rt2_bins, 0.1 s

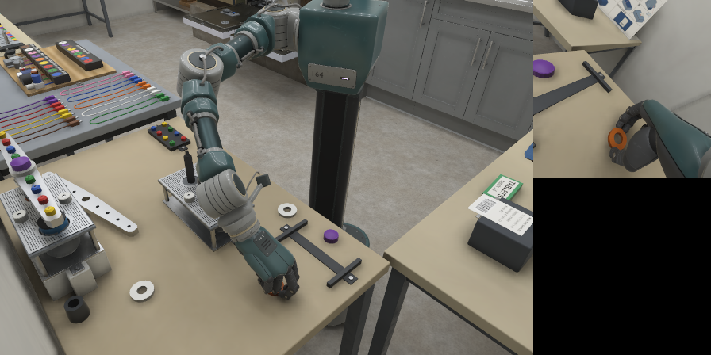R 650 80 815, 0 0 -100, 19 98 0, 32, tips 15 22 124, 24 69 125, 6 69 125, -10 40 63, -21 39 57. Base. Camera 1111 269 1458, -73 -32 -60, -40 92 -1

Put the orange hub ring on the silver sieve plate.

0 128 128 128 128 128 128 209 128 128 128 128 128 128 128 128 128 128 128 127 128 128 128 128 128 128
